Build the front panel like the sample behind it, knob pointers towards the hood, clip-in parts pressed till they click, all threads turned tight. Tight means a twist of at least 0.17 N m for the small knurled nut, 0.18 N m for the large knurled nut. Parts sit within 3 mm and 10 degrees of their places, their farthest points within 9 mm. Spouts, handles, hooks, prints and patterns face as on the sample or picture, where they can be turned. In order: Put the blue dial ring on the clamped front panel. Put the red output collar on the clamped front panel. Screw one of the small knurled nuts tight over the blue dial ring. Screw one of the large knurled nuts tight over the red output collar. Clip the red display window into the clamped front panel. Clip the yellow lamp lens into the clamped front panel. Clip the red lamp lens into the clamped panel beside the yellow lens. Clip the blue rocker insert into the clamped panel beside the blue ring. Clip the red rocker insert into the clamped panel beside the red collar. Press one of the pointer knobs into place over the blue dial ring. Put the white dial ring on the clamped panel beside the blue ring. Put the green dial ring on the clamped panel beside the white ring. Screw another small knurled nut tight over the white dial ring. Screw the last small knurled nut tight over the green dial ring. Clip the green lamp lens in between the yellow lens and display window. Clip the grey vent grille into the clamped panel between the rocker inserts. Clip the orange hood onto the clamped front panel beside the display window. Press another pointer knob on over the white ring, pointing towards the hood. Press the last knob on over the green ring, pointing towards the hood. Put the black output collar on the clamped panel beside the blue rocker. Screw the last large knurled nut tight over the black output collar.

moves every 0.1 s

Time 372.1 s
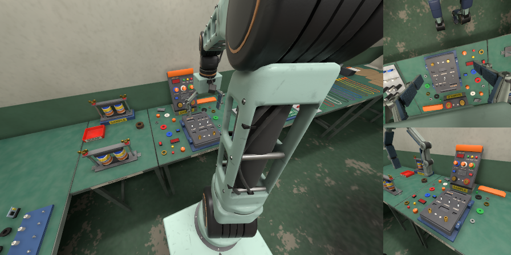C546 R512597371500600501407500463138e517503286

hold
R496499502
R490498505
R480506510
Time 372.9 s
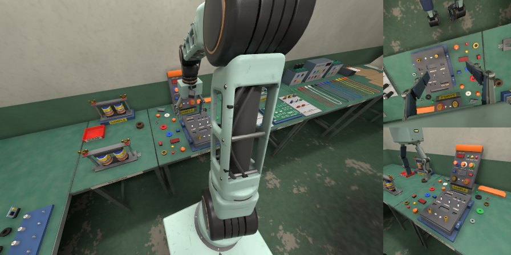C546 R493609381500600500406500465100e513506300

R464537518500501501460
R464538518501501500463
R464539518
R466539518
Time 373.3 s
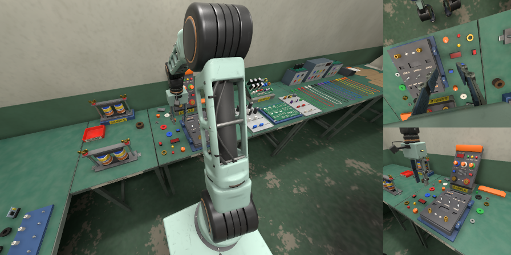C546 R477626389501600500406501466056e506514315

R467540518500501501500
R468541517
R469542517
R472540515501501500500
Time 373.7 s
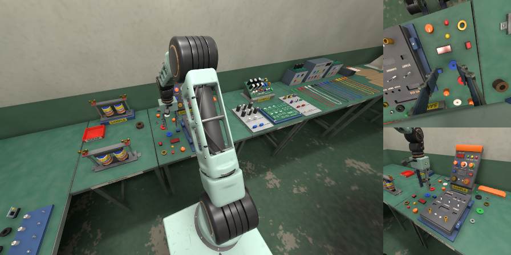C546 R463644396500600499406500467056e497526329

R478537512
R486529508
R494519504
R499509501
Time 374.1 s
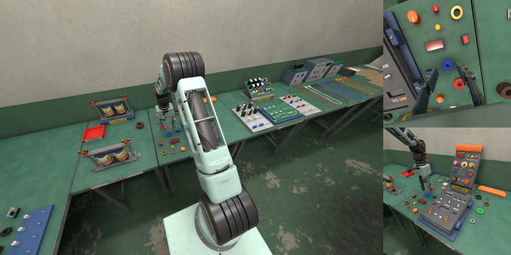C546 R458656399501600499406500467056e491536336

R500503500
hold
hold
R500500500
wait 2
R500504500
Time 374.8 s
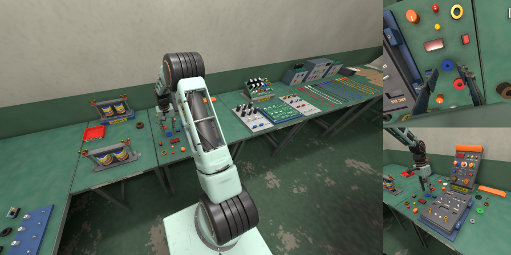C546 R458656399500600500406500467056e491536336

R499509500
R499514500
R499516500
R500514500
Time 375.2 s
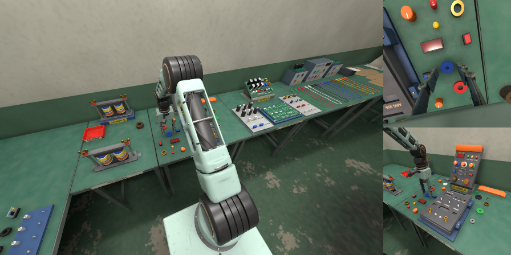C546 R457662399500600500406500467056e490539338

R500509501
R500504500
hold
hold
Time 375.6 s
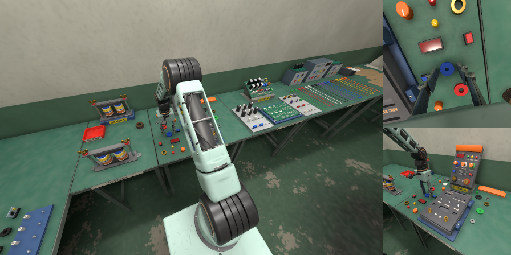C546 R457664399500600500406500467056e490540339

hold
R500500500500500500469
hold
hold
hold
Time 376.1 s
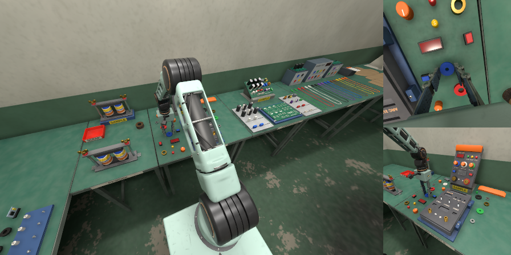C546 R457664399500600500406500467040e490540339

hold
hold
R500499500
R500493500
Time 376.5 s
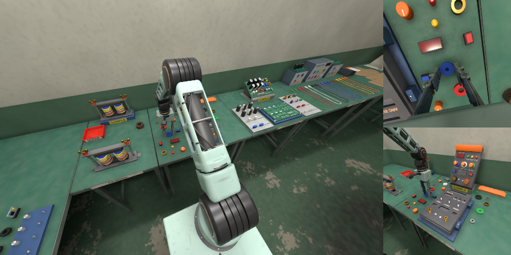C546 R457664399500600500406500467039e490540339

R502485501
R511475502
R522468503
R531467504
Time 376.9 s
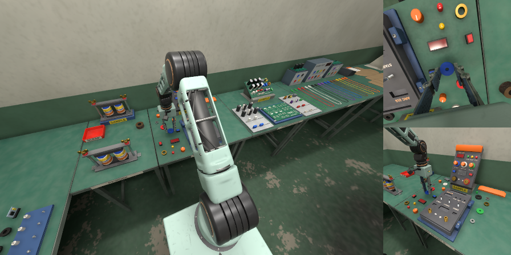C546 R462654400500600500406500467039e494534335

R536469506
R540473506
R542475507
R542478507500499500500
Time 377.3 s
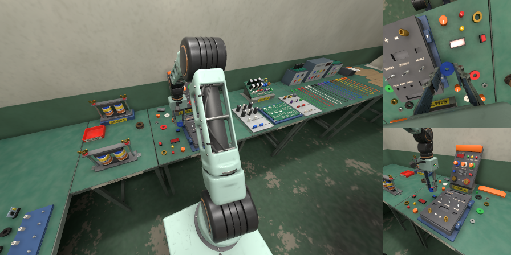C546 R479641402500600500406500467039e503527331

R542482507
R538492506
R530501505
R517508503
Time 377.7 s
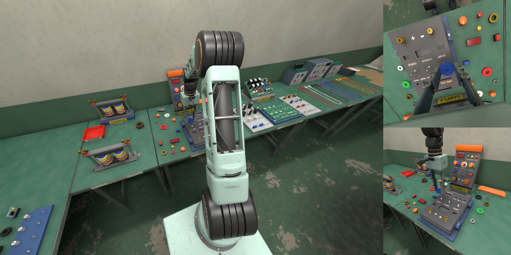C546 R494637405500600500406500466039e511525330

R506510501
R501506500
hold
hold
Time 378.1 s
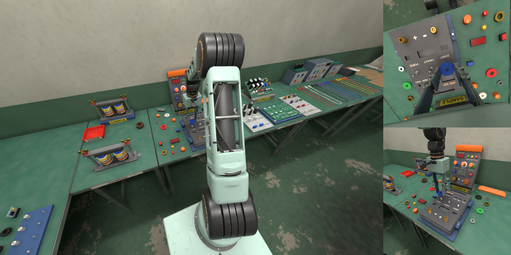C546 R498640405500600500406500466039e511526331

R500500500
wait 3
R500502500
R500505500
R500508500
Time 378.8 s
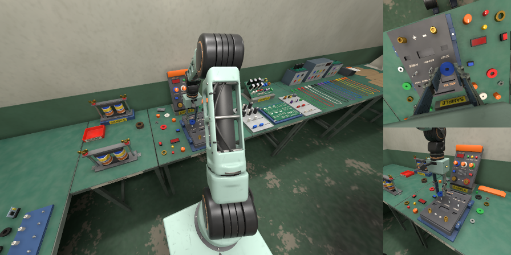C546 R498641405500600500406500466039e511526331

R500509500
R500510500
R500510500
R500511500
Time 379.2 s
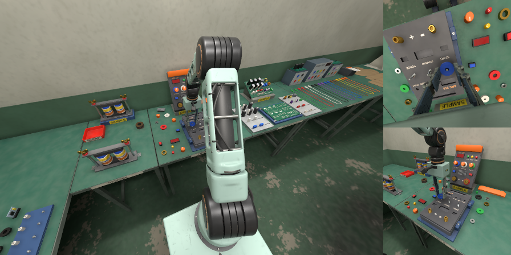C546 R498645405500600500406500466039e511528333

R500512500
R500512500
R500510500
R500505500
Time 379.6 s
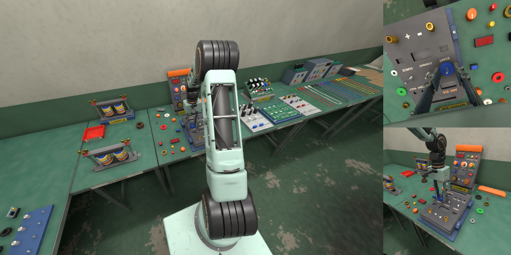C546 R498650405500600500406500466039e511530335

hold
hold
R500501500500500500511
hold
hold
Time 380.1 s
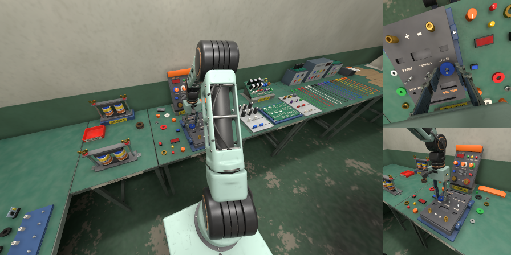C546 R498650405500600500406500466051e511530335

R500499500
hold
hold
hold
R499492503
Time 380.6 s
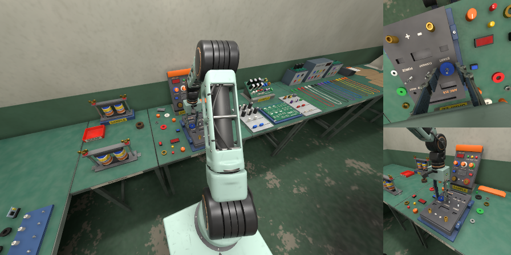C546 R498650405500600500406500466051e511530335

R495485508
R481484516
R466487523500500500509
R454493523
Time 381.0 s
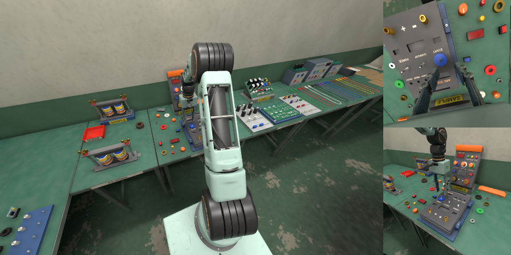C546 R490643412500600500406500466052e507532337

R449499518500499500500
R448505514
R447509512
R447513508
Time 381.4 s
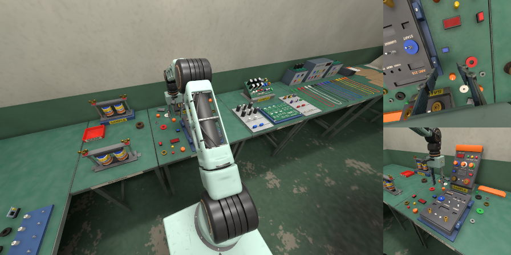C546 R466645419500600500406500466060e495543343

R449515503
R456518498
R466520494
R481518494
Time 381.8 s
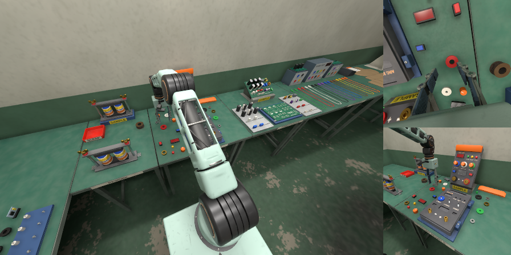C546 R447652418500600500406500466060e485553345

R493513495
R499507497
hold
R500500500
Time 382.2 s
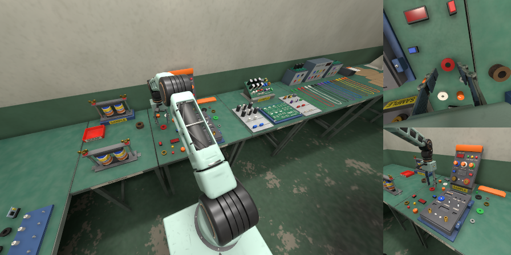C546 R445656417500600500406500466060e484554345

hold
hold
R500504499
R499509499
R498515499
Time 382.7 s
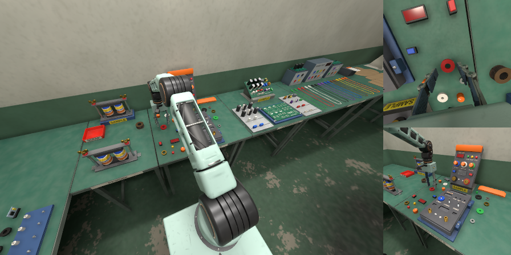C546 R445659417500600500406500466060e483555345

R498517499
R499513499
R500508499
R500504500
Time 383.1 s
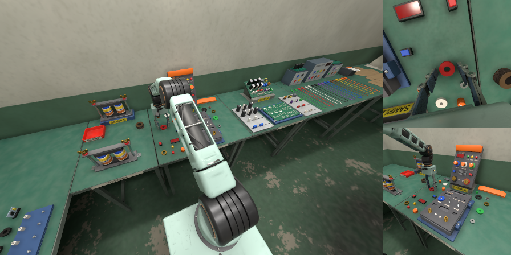C546 R445664416500600500406500466060e483558346

hold
hold
hold
R500499500500500500470
hold
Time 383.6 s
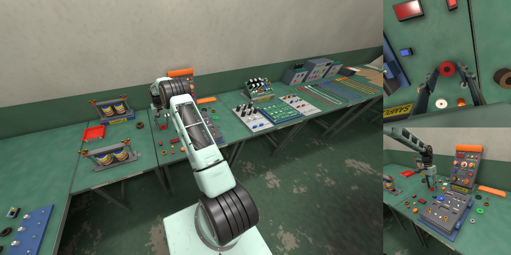C546 R445664416500600500406500466053e483558346

R500500500
hold
hold
hold
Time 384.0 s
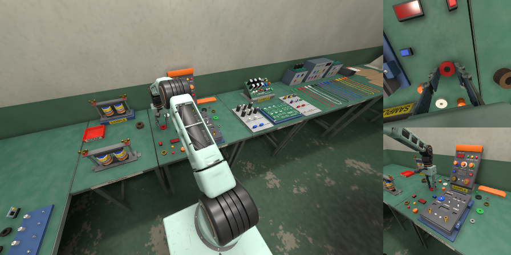C546 R445664416500600500406500466044e483558346

R500497499
R501490498
R508482492
R520477483500501500500
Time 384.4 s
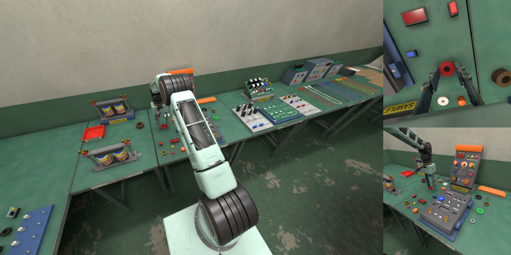C546 R447659414500600501406500466044e484553344

R531476478499502500500
R538478477499503500500
R543482479499503500500
R545484480499503499500
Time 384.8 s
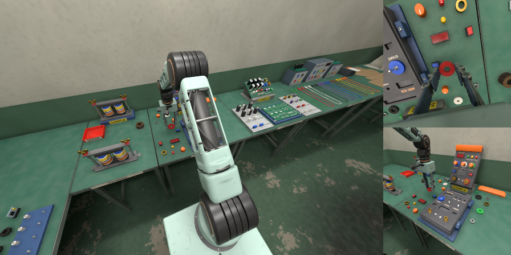C546 R464650404499600501405499470044e493536336

R546485482499503499500
R546487483499503500500
R546488484499502500500
R548488484499502499500
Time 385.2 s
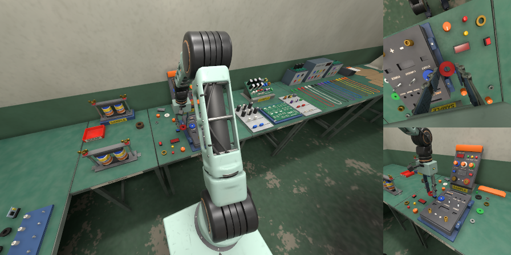C546 R485644396499600500404499473044e504524329

R547489485500503499500
R547491486500503500500
R549492487499503500500
R548492488499503500500
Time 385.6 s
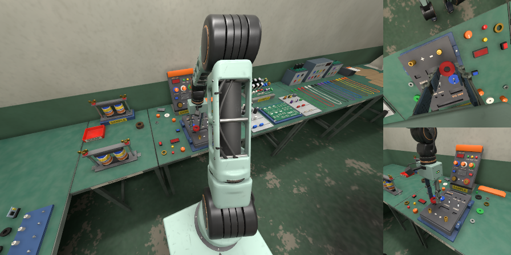C546 R506640390499600500402499478044e513518322

R549494489499503499500
R550496490500503499500
R547500494
R538505499500502500500
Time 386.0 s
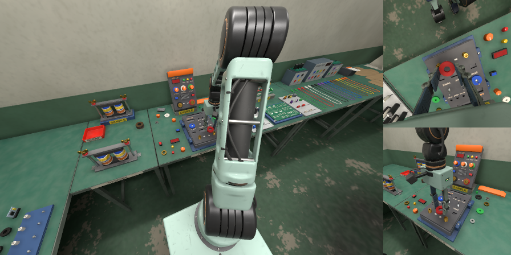C546 R527639387499600500402500481044e521515318

R526509503e514505507
R514510503
R505508502
hold
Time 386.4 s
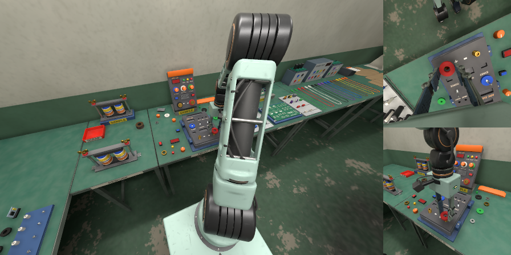C546 R533643388500600500402500482044e525517320

R500500500
hold
R500500500
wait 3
R500502500
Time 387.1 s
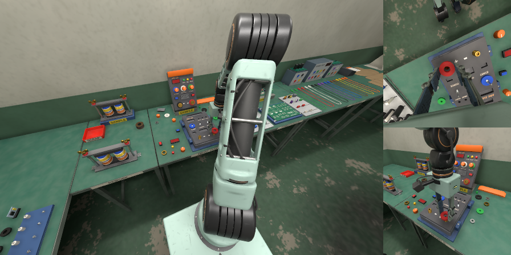C546 R533643388500600500402500482044e525517320

R500505501
R500508501
R500509500
R500509500
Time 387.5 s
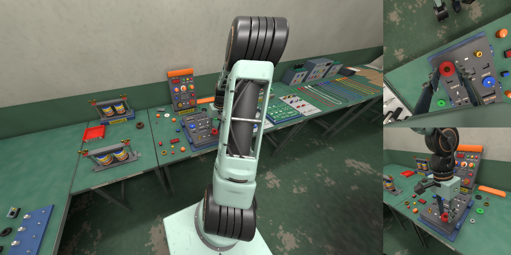C546 R533646388500600500402500482044e525519322

R500510500
R500511500
R500509500
R500505500
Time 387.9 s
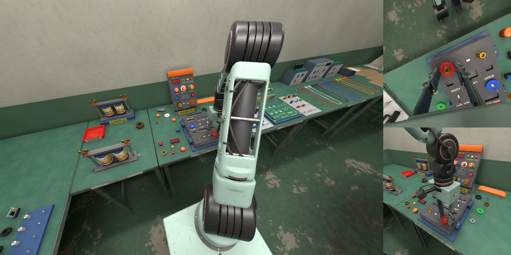C546 R533650388500600500402500482044e526520325

hold
hold
R500502499500500500510
R500501500
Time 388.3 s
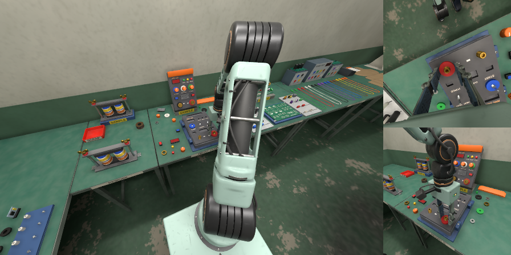C546 R533650388500600500402500482047e526520325

hold
hold
hold
hold
R501493500500499500500
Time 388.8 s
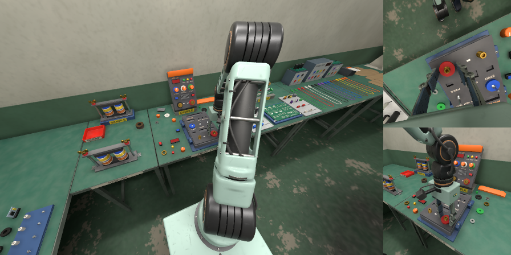C546 R533650388500600500402500482054e526520325

R501486501500496500500
R503483505500490500500
R505485510500484500500
R506489514500483500500
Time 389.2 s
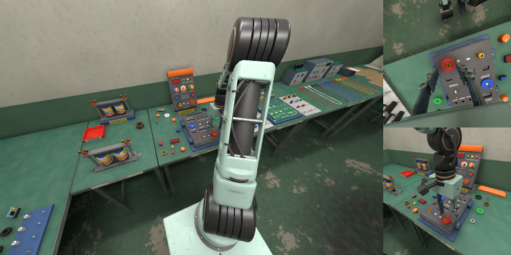C546 R534644390500600500405500468054e527519322

R507492515500483500500
R508495516500482500500
R509497517500482501484
R508499517500483501500
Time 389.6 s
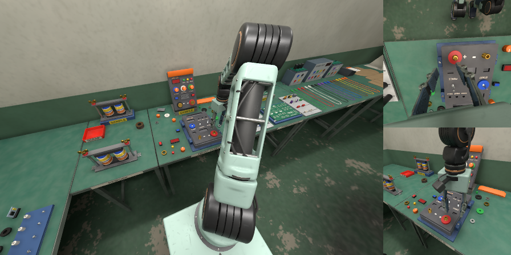C546 R538641397500600500417500444053e531522326

R508499517500483500500
R508500517500482500500
R509502517501482500500
R509504518501482500500
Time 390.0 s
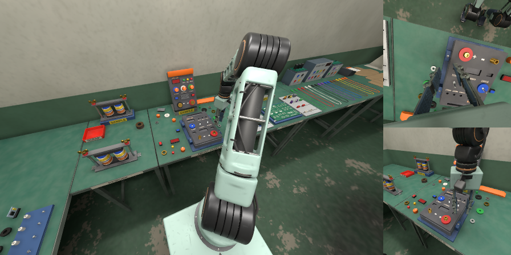C546 R541641405500600500436500423038e535527330

R508505517500483500500
R508506517500483500500
R508507515501483500500
R508509514501482500500
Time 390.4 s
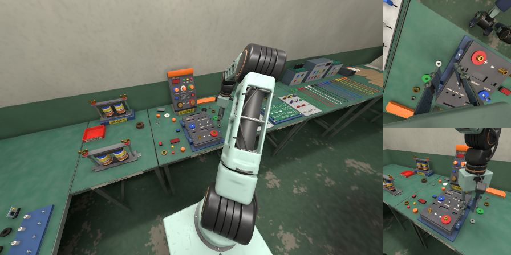C546 R545644412500600499458500409038e539533335

R506511514501482500500
R506514513501483500500
R505515510500483500500
R504516507500483500500
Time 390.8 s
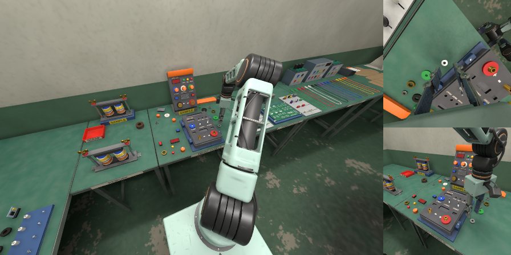C546 R548649418500600499485499401038e542541340

R502517505501484500500
R501515503501489500500
R500511501500494500500
R500506500
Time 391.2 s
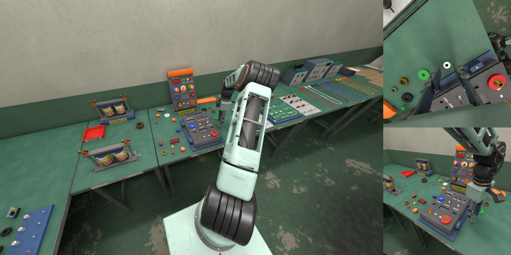C546 R548656419500600499502499400038e544545342

hold
R500500500501500500500
hold
hold
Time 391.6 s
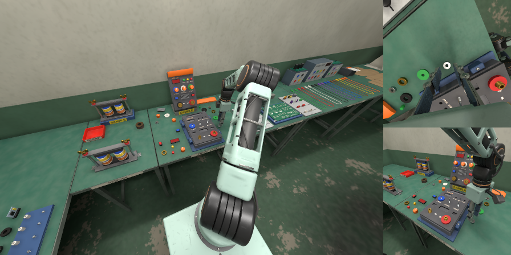C546 R548656419500600500503500400038e544545342

R500504500
R500509500
R500514500
R501516500
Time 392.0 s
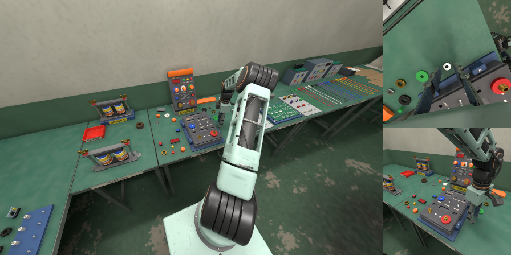C546 R548660419500600500503500400038e545547343

R500514500
R500508501
R500504500
hold
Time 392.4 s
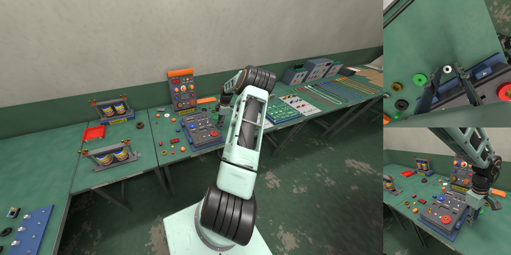C546 R549664419500600500503500400038e545549344

hold
hold
R500500500500500500471
hold
hold
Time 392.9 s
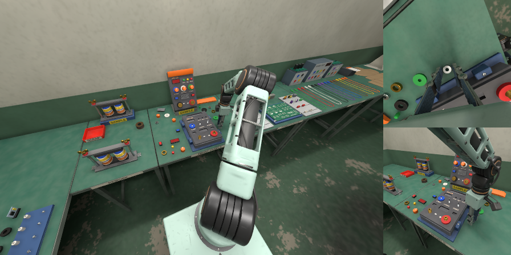C546 R549664419500600500503500400025e545549344

hold
hold
hold
R499495500500499500500
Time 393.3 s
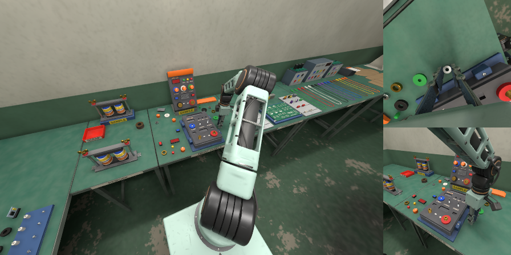C546 R549664419500600500503500400023e545549344

R499487500500498500500
R498476499500494500500
R494464499500487500500
R488460497499483500500
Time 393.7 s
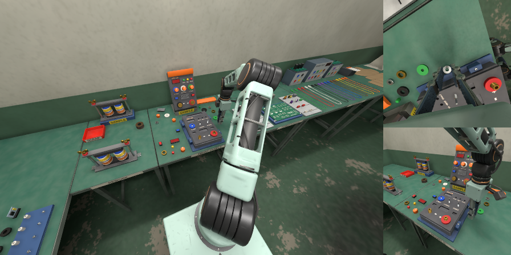C546 R546652419500600501517501401023e544543341

R482461495499481500500
R475466493500481501500
R469471491500481501500
R464476490499481500500
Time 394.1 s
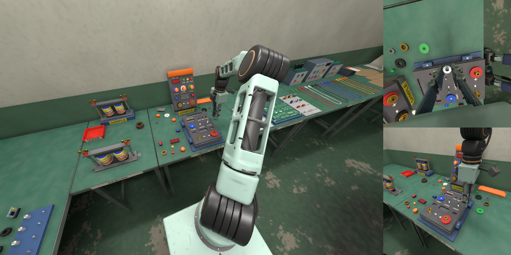C546 R534637415500600501545500411023e541534335

R461482490499481500500
R459487490500481501500
R458491488500481501500
R458496488500481500500
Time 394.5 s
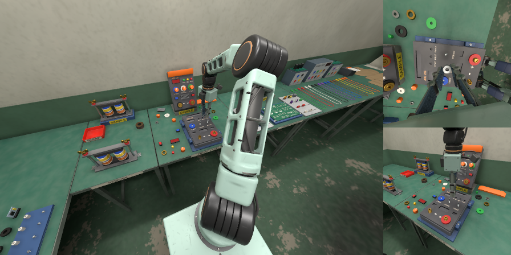C546 R517632410500600500569500427023e536529332

R458501489500481500500
R459507489500482500500
R464513489500483501500
R475516492499487501500
